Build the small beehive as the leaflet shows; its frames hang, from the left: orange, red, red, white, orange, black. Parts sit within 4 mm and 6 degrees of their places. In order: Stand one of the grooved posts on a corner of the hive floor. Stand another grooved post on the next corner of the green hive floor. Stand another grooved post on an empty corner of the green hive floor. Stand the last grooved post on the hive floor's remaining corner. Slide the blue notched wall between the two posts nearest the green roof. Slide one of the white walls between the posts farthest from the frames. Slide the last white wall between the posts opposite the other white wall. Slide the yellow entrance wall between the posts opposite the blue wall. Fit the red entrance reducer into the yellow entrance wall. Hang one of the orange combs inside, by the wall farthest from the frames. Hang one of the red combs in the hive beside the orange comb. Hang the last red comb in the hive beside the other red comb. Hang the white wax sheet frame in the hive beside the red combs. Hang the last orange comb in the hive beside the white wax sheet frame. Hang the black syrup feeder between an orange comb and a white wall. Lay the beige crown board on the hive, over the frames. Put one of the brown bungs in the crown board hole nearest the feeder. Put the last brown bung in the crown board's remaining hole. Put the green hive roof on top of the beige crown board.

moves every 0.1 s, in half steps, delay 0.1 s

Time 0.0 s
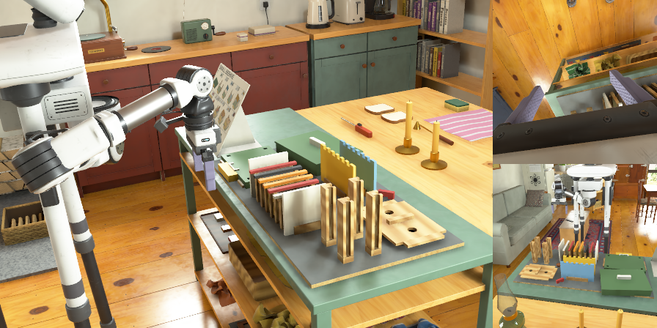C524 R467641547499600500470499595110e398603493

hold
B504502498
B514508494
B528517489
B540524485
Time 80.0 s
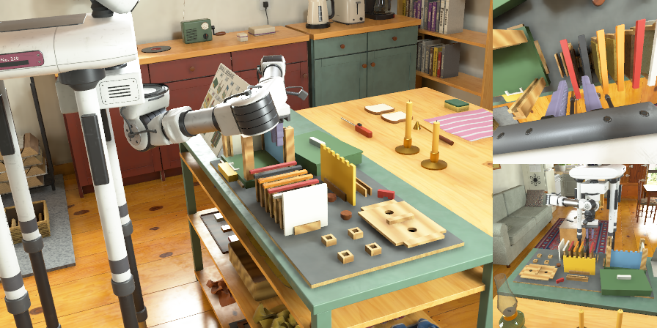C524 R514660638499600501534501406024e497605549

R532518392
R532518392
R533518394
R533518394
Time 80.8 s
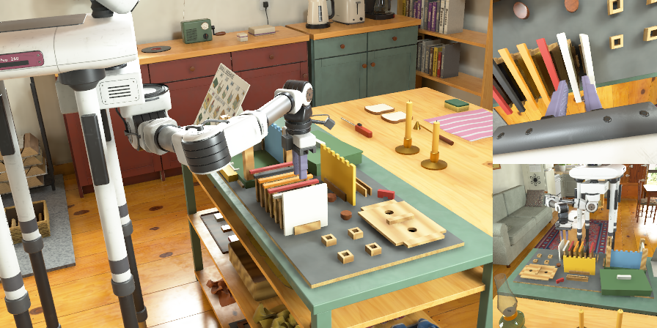C524 R527667597499600502534502406024e473613526

R508504473497500499500
hold
hold
hold
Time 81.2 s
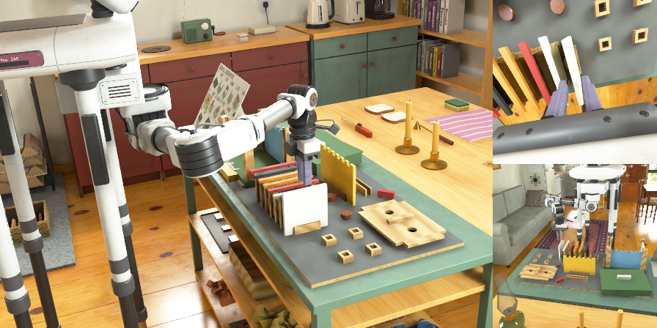C524 R528668592499600501534501406024e469614523

R501516502
R501532502e500526496
R500550500e500536496
R500558500e501534497
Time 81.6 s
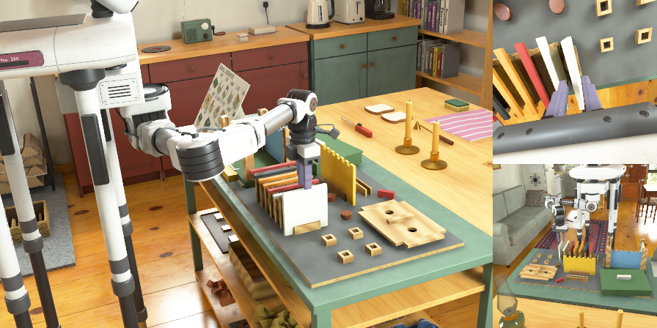C524 R528672592500600501534501406024e469616523

R500550500e498524496
R500532500e499516498
R500514500e500506500
R498506501
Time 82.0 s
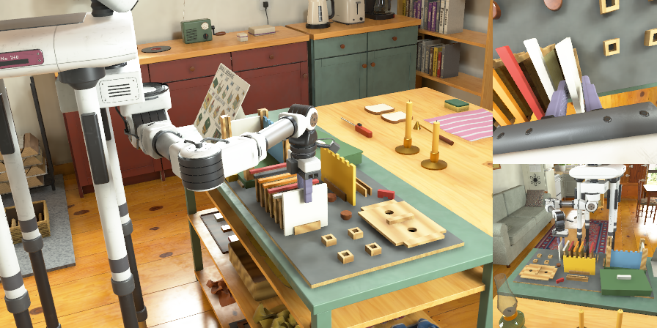C524 R528681592500600501534501406024e470622523

hold
R500498500500500500476
hold
hold
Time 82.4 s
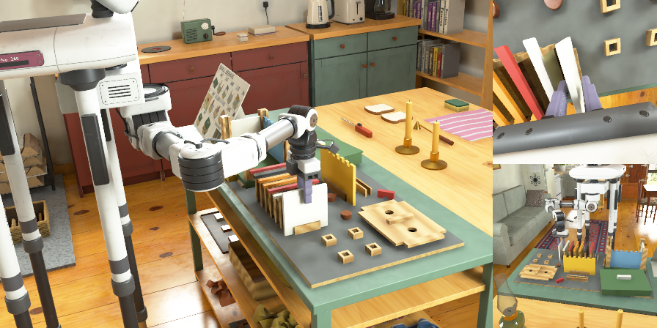C524 R528681592500600501534501406024e470622523

hold
hold
hold
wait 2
R500486500
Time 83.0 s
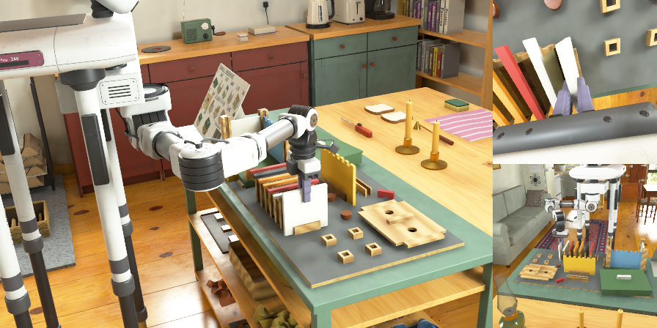C524 R528681592500600501534501406009e470622523

R500468500
R500438500
R501414502
R500398504
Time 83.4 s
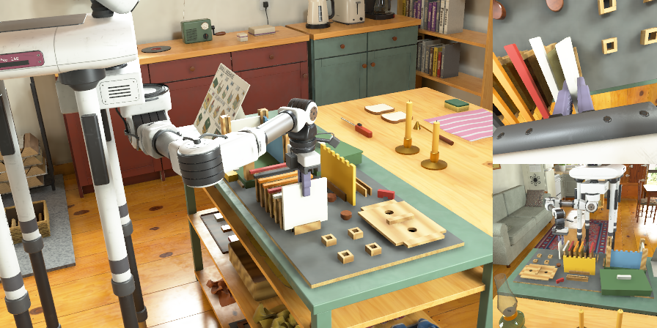C524 R528675592500600501534501406009e469618523

R499392509
R494394528
R488402550
R482420572
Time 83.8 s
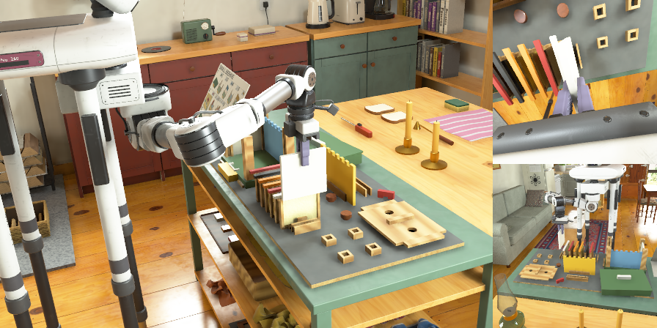C524 R528652594500600501534501406009e471607526

R478438589
R473454599
R473464604
R472468606
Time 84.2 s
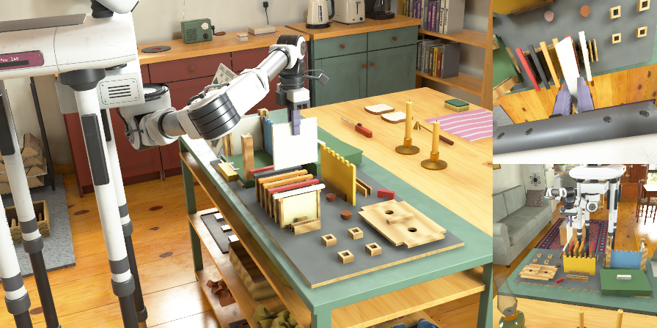C524 R523638612499600500534500406009e479596535

R472468606
R472470606
R472470606e558488580
R472472606e563504587
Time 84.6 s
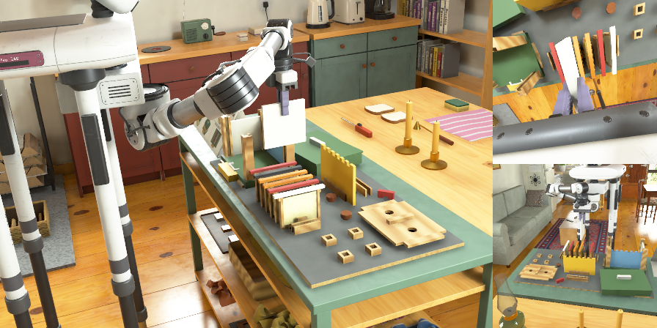C524 R518632634499600499534500406009e490586550

R472478606
R473482608e546492598
R471488609e548506602
R473508604e539508596
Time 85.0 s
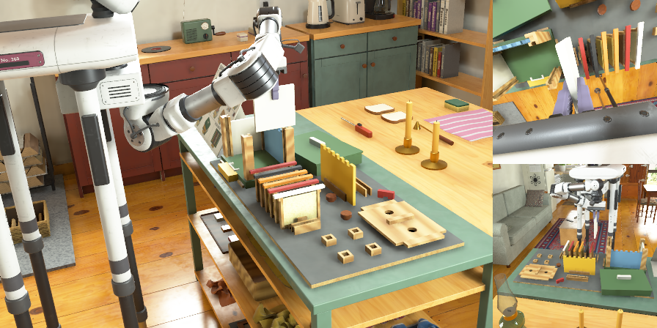C524 R512627657500600499534499406009e501585570

R476524594
R483532563
R492534529
R499526509503500501500
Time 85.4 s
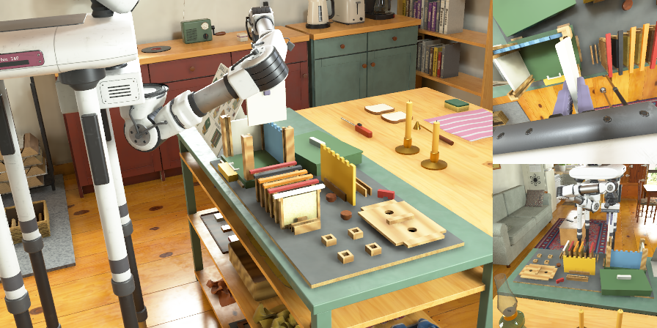C524 R507630676500600499534499406009e508586588

R501514502
hold
hold
hold
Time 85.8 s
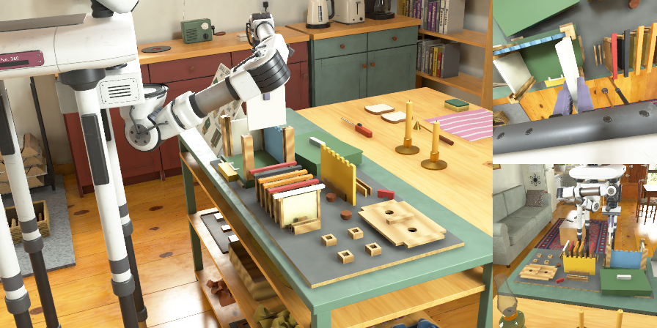C524 R507634677499600500534500406009e509588588

R500502500
R500506500
R499510498
R499512498
R500512500
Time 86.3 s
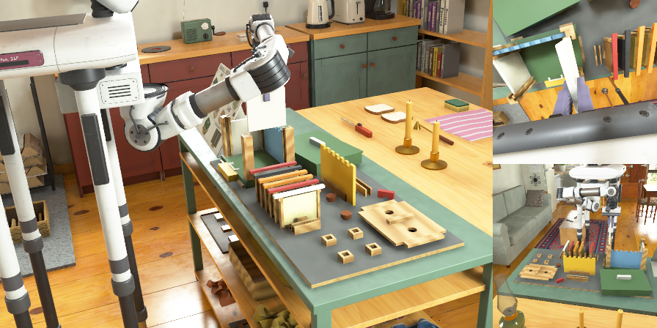C524 R507635677499600500534500406009e509588588

R500510500
R500510500
R500512500
R500510500
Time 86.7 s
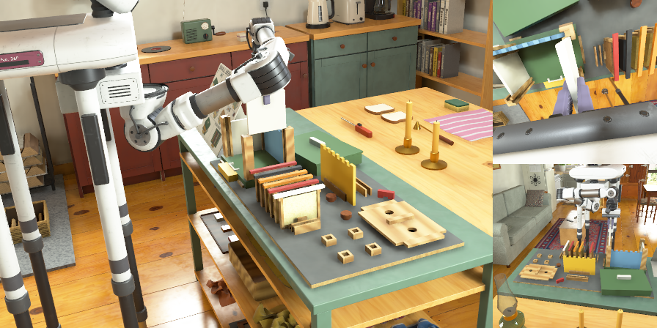C524 R507638677499600500534500406009e509589587

hold
hold
hold
R500516500
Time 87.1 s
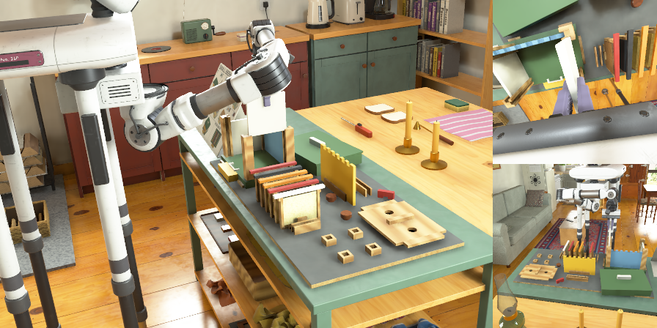C524 R507639677499600500534500406009e509590587

R500538500
R500558500
R498568501
R498572501
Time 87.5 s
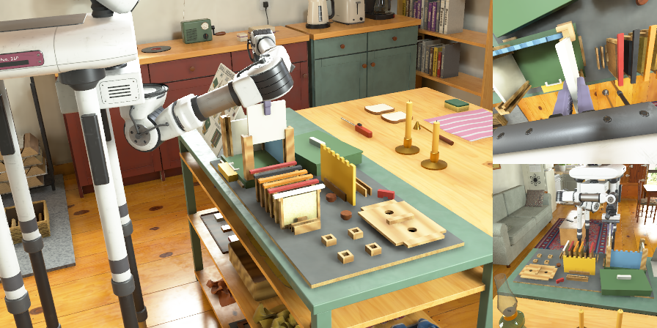C524 R506648677499600500534500406009e510593587

R498574501
R500574500
R502574499e512540502
R502568499
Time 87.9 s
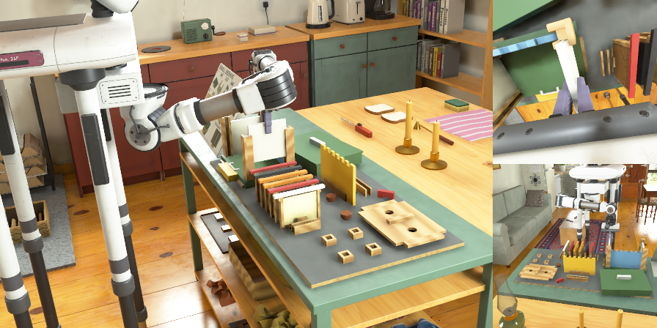C524 R506664677499600500534500406009e513599587

R500560500
R500542500
R500524500
R500510500
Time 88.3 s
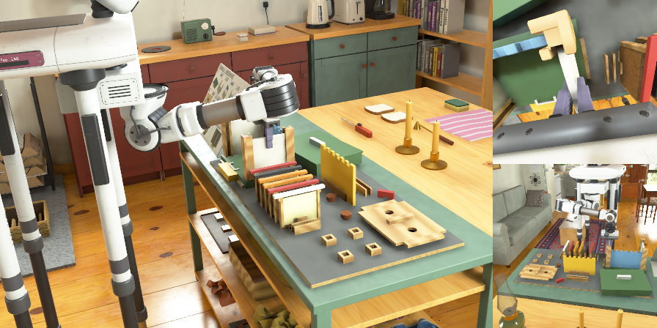C524 R506675677499600500534500406009e514606588

hold
hold
R500500500
hold
hold
hold
R500500500500500500515
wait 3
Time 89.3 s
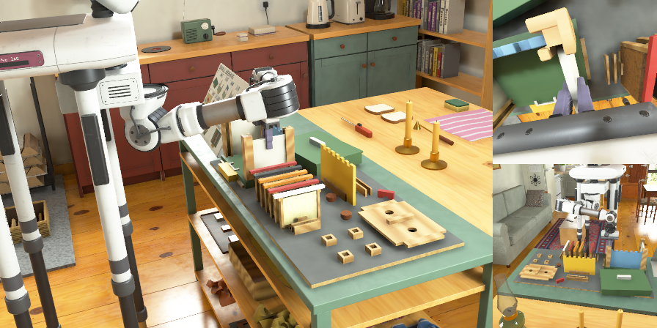C524 R506675677499600500534500406009e515606588

hold
hold
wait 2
R500484500
R502462499
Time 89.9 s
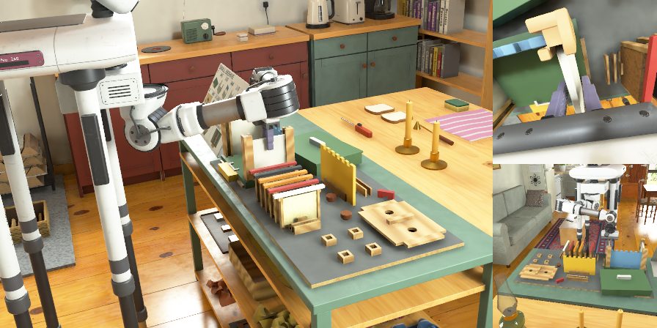C524 R506675677499600500534500406024e515606588

R503432497500498500500
R509416494500492500508
R528428484500474500500
R553454470500454500500
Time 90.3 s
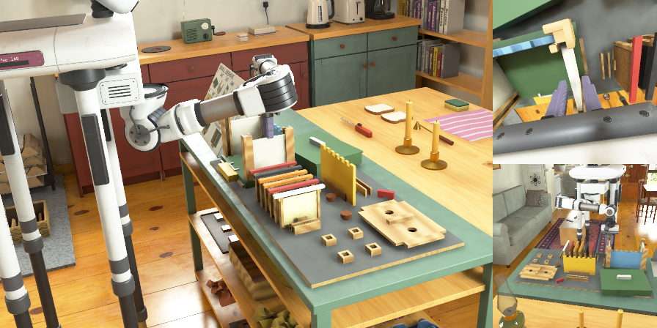C524 R507663676499600500536500407024e513600586

R570482461500442500500
R576500458500436500500
R577512456500432500500
R579516455500430500500
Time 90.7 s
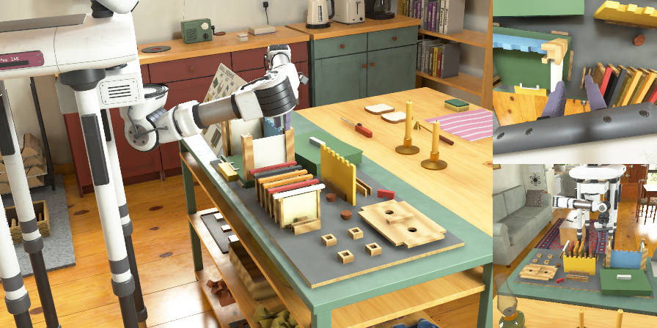C524 R520657669499600501569501428032e512603579

R579520455499432498500
R579524455499432498500
R577524456499432498500
R580524457499432498500
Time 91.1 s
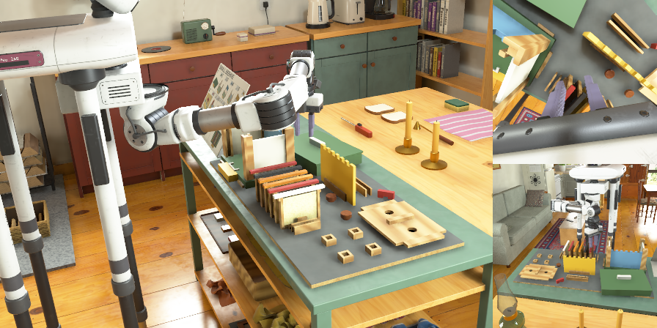C524 R537661660498600500595502470032e511609573

R578524458500432500500
R572522460500436500500
R558518468499448498500
R539512478499464498500
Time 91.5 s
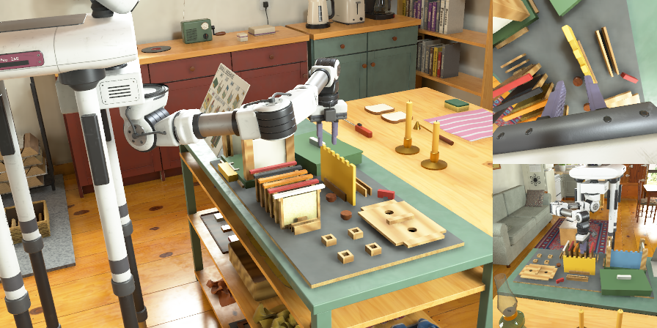C524 R553666651498600500598502518032e512615571

R520506490500482500500
hold
hold
hold
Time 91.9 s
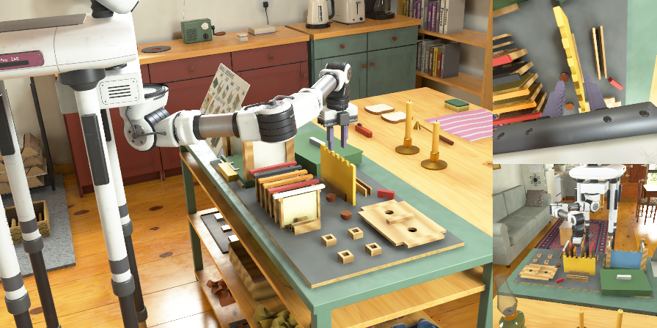C524 R558668648498600500594502534032e512616571

hold
R500516500
R499534498
R499552498502498499500
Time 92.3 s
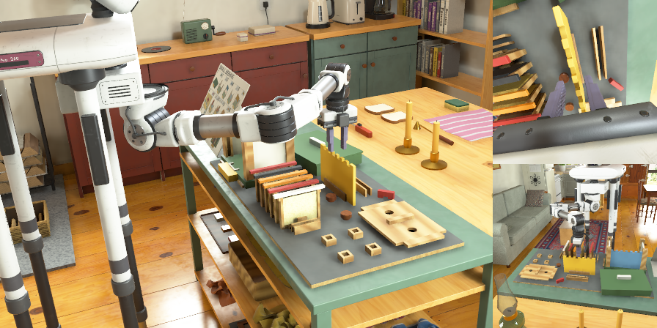C524 R558670648498600500594502534032e512616571

R500560500
R500552500500500500500
R498534501
R500516500
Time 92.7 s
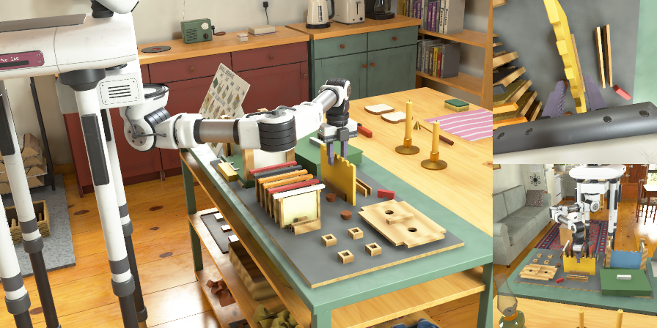C524 R558681648498600500594502534032e512622570

hold
hold
R500500500500500500468
hold
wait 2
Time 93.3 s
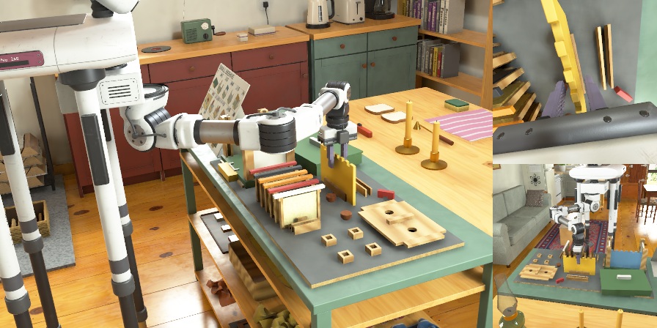C524 R558682648498600501594502534032e512623571

hold
hold
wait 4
R500486500
R500468500e501494502
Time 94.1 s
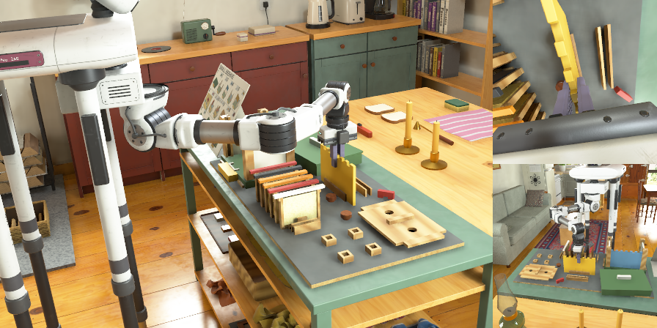C524 R558682648498600501594502534010e512623570

R500442500e498476501
R498420501e500464504
R495400504e499454507
R488392507e497444510
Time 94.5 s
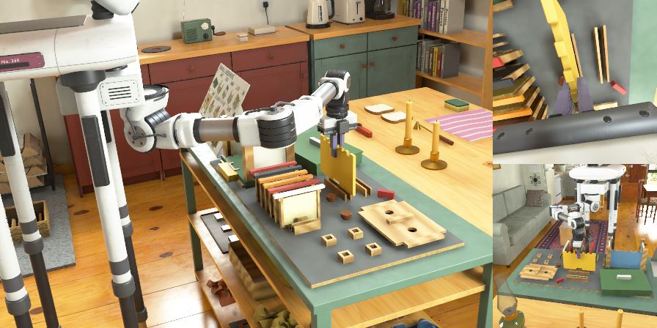C524 R558672648498600501594502534010e512619571

R477396513
R470398521
R456406529
R443414536e485428517
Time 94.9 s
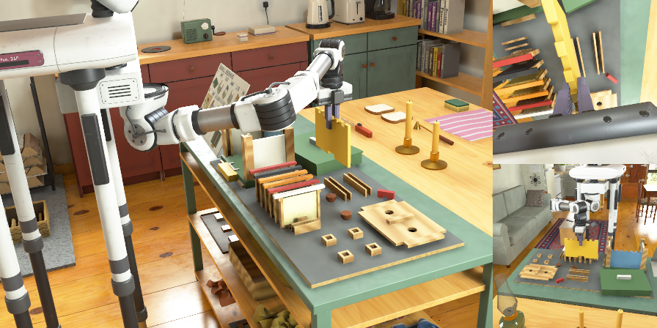C524 R554649651498600500594501534010e511607573

R431426543e483428518
R423440549
R416456554
R412468555
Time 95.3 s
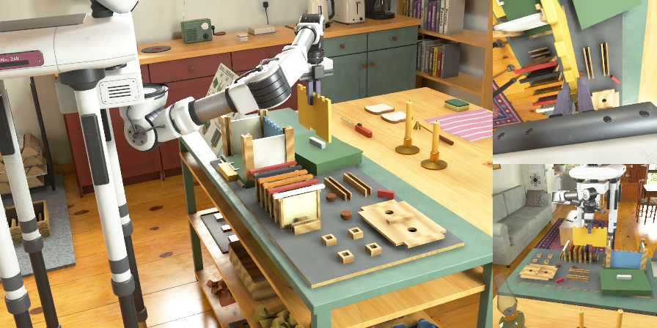C524 R540633659499600500594501534010e508594577

R409476557e505490535
R407480557
R407484557
R409484558
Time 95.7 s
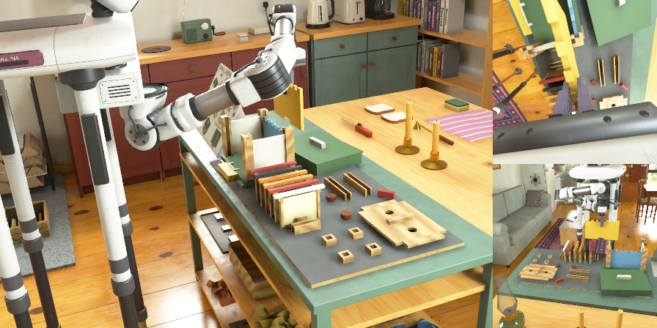C524 R521628671499600500594501534010e509590584

R407486559
R407490559
R407496557
R409504557e501498566
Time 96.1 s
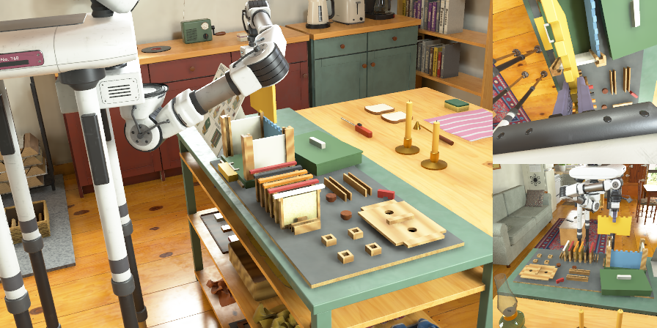C524 R502625683499600500594501534010e508585596

R414520554e506514567
R423536549e513536568
R448540532e513538549
R476536514
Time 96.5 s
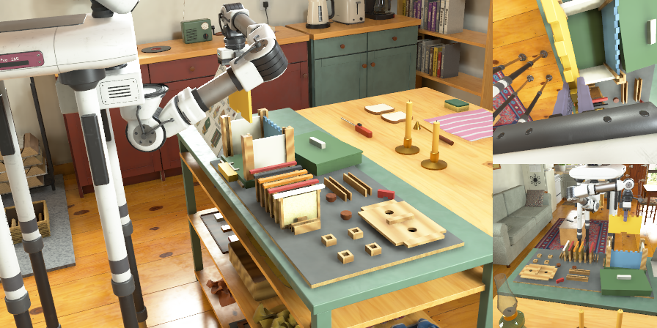C524 R484629695499600500594501534010e509587610

R493524505
R498512501
hold
R500500500
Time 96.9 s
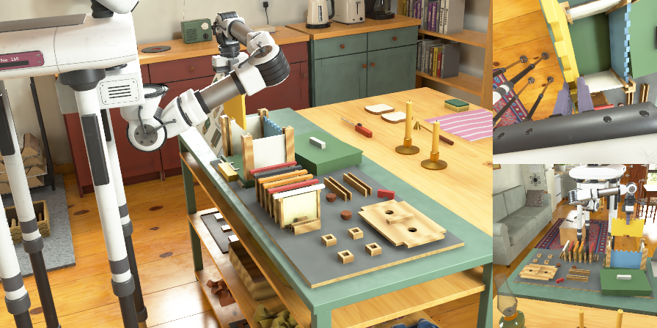C524 R480635697499600500594501534010e510591613

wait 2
R500500500
R500506500
R500510500
R498510501
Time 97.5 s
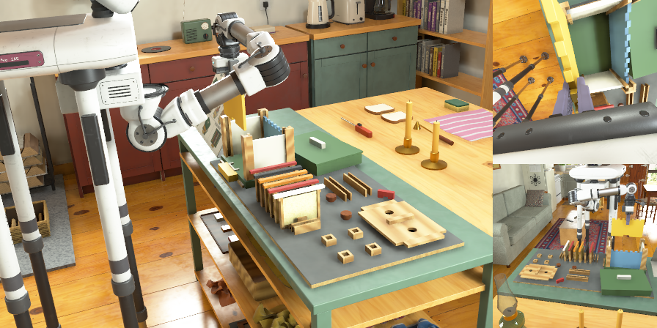C524 R480635697499600500594501534010e511591613

R498510501
R500510500
R502510499
R500510500
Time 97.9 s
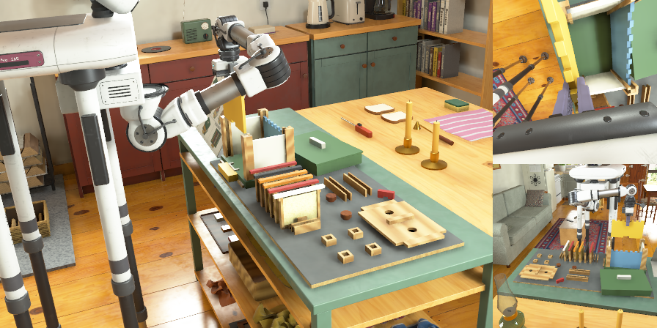C524 R480638697499600500594501534010e511592613

R500508500
hold
hold
hold
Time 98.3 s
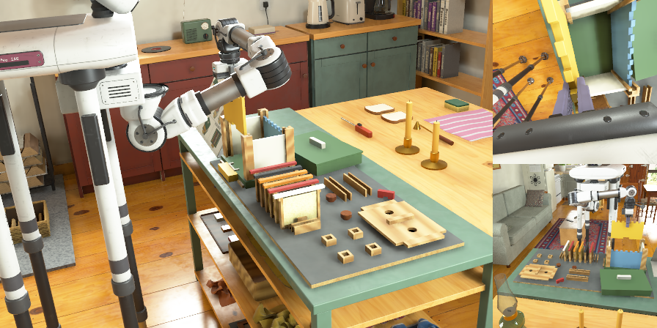C524 R480639697499600500594501534010e511593613

R498518501
R498538501
R500558500
R500568500
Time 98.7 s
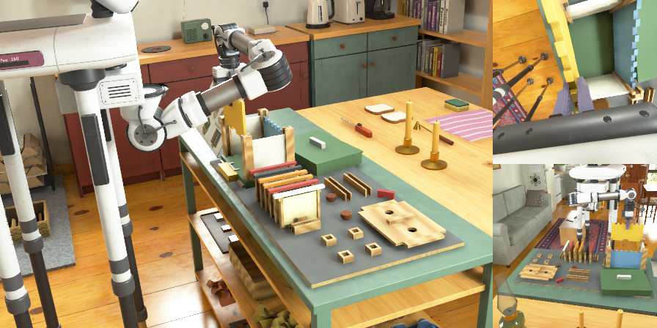C524 R480645697499600500594501534010e512594613

R497576499
R498576501
R500576500
R502572499
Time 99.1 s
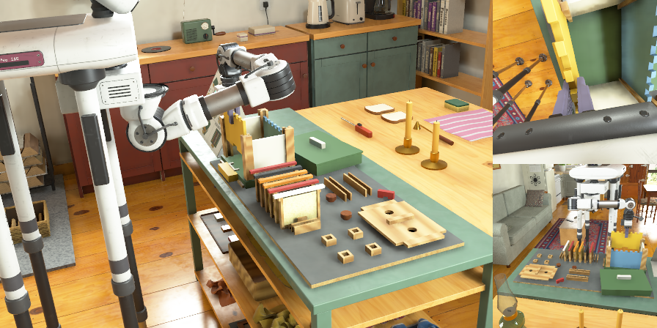C524 R479661697499600500594501534010e514601613

R500566500
R500556500
R500540500
R500524500
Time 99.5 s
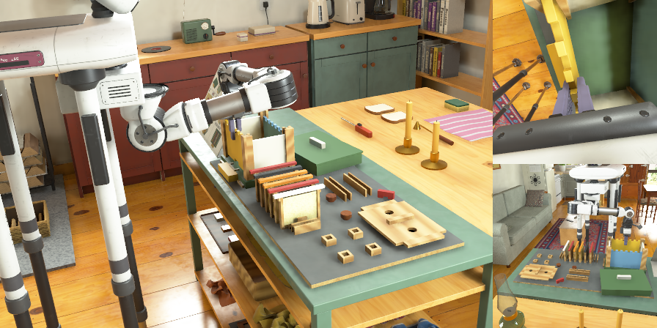C524 R479674697498600500594502534010e515608614

R500510500
hold
hold
R500502500500500500514
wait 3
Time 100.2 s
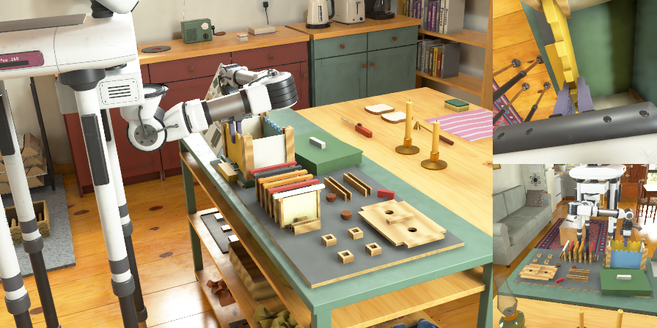C524 R479676697499600500594501534010e516609614

hold
hold
hold
hold
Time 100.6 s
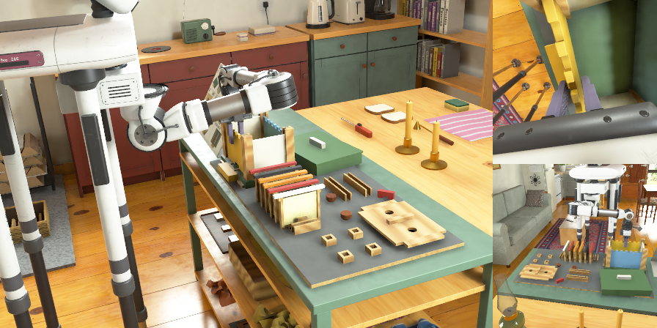C524 R479676697499600500594501534024e516609614

hold
R500480500
R500456500
R502426499
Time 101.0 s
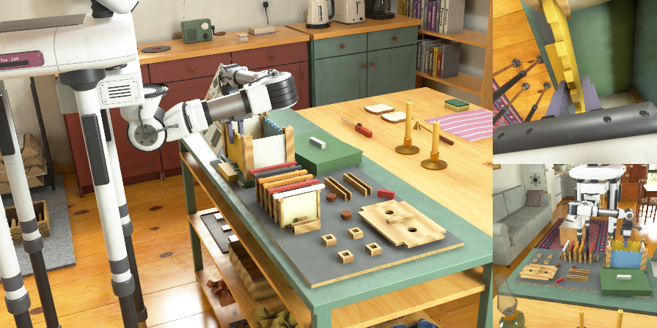C524 R479675697498600500594501534024e516608614

R505406496500502500536
R519398488503504501500
R537406479504508500500
R563432464507514501500e500488431
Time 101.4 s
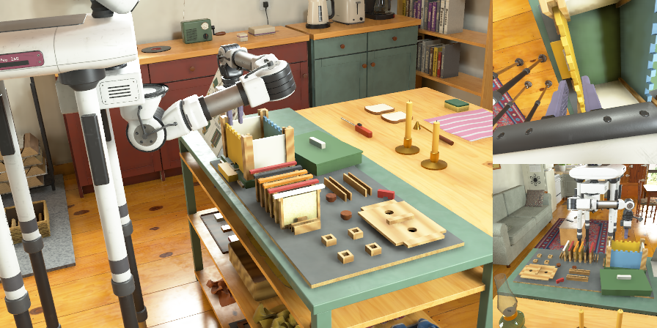C524 R481657696499600501594501533029e514600611

R582462452508518503500
R595490446510520504500
R597508446512520502500
R595522446511520500500
